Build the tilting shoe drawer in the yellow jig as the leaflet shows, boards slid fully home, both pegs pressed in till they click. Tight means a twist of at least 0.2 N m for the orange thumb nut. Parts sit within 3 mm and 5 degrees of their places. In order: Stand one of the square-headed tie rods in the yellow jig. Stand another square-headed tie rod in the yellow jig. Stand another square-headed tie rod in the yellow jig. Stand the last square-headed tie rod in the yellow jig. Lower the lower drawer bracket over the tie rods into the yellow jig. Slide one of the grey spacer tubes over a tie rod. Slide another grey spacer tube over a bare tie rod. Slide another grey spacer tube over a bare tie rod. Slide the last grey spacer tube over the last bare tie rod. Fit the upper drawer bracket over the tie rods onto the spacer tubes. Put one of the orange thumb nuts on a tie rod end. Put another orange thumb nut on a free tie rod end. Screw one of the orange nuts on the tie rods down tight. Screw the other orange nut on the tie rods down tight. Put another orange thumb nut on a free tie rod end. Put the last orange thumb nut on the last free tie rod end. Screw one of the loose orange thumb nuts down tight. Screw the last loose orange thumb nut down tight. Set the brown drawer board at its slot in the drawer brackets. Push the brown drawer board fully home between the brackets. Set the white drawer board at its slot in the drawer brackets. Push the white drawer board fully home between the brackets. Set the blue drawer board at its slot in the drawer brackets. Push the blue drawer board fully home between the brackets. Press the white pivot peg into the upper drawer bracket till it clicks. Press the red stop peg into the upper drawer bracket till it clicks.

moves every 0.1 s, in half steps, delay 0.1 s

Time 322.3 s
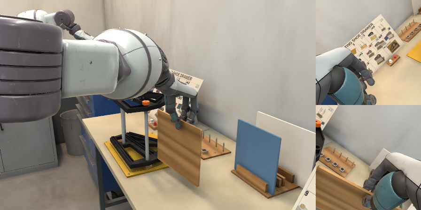C518 R517583459505600509584491554000t521547653i533567655m509568654e456515331 L414556612501600501401501484020t521462653i534422655m509422654e276521606

R485498519499500498500
R484498522497500499500
R484496522497500499500
R486496521
R492498513
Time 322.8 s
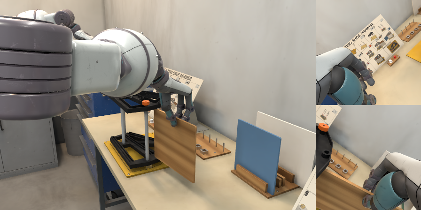C518 R514582464506600508584491554000t521547653i533567655m509568654e458516335 L414555612501600501401501484020t521462653i534422655m509422654e276521606

hold
R500498500500500500500
hold
hold
R500500500
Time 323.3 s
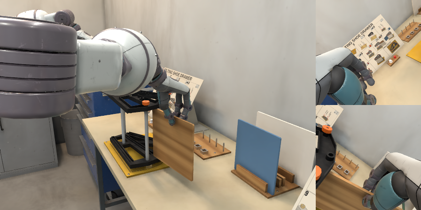C518 R512582466506600507584491554000t521547653i533567655m509568654e459516336 L414555612501600501401501484020t521462653i534422655m509422654e276521606

hold
hold
R498498501
R497498503501500502500
R496498508
